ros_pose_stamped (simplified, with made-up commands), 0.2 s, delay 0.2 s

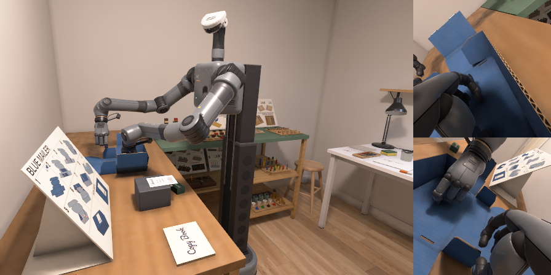R 601 -194 67, 0 0 -100, 9 100 0, 6, tips 18 30 107, 25 61 109, 6 44 75, -13 40 67. L 478 -55 2, 0 -1 -100, -12 99 -1, 29, tips 17 -16 107, 27 -78 109, 6 -44 75, -13 -40 66. Base. Camera 551 1112 452, -37 -89 -25, -93 37 4
right_pose: {position: {x: 0.6006, y: -0.1942, z: 0.0667}, orientation: {x: -0.046, y: -0.999, z: 0.000, w: 0.001}}
right_gripper: {position: 0.0063}
right_thumb: {thumb_x: 0.0176, thumb_y: 0.0298, thumb_z: 0.1075}
right_index: {index_x: 0.0253, index_y: 0.0614, index_z: 0.1086}
right_middle: {middle_x: 0.0056, middle_y: 0.0437, middle_z: 0.0753}
right_ring: {ring_x: -0.0131, ring_y: 0.0402, ring_z: 0.0673}
left_pose: {position: {x: 0.4776, y: -0.0548, z: 0.0021}, orientation: {x: -0.060, y: 0.998, z: -0.005, w: 0.001}}
left_gripper: {position: 0.0287}
left_thumb: {thumb_x: 0.0173, thumb_y: -0.0156, thumb_z: 0.1075}
left_index: {index_x: 0.0268, index_y: -0.0776, index_z: 0.1089}
left_middle: {middle_x: 0.0056, middle_y: -0.0441, middle_z: 0.0749}
left_ring: {ring_x: -0.0131, ring_y: -0.0402, ring_z: 0.0663}
base: {forward: 0.0000, left: 0.0000, turn_left: 0.000}

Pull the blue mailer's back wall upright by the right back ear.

right_pose: {position: {x: 0.6024, y: -0.1948, z: 0.0414}, orientation: {x: -0.050, y: -0.999, z: 0.002, w: -0.003}}
right_gripper: {position: 0.0000}
right_thumb: {thumb_x: 0.0177, thumb_y: 0.0342, thumb_z: 0.1076}
right_index: {index_x: 0.0250, index_y: 0.0536, index_z: 0.1086}
right_middle: {middle_x: 0.0056, middle_y: 0.0438, middle_z: 0.0754}
right_ring: {ring_x: -0.0131, ring_y: 0.0402, ring_z: 0.0663}
left_pose: {position: {x: 0.4761, y: -0.0520, z: -0.0156}, orientation: {x: -0.062, y: 0.998, z: 0.005, w: -0.001}}
left_gripper: {position: 0.0352}
left_thumb: {thumb_x: 0.0174, thumb_y: -0.0136, thumb_z: 0.1075}
left_index: {index_x: 0.0278, index_y: -0.0866, index_z: 0.1129}
left_middle: {middle_x: 0.0056, middle_y: -0.0441, middle_z: 0.0750}
left_ring: {ring_x: -0.0133, ring_y: -0.0403, ring_z: 0.0658}
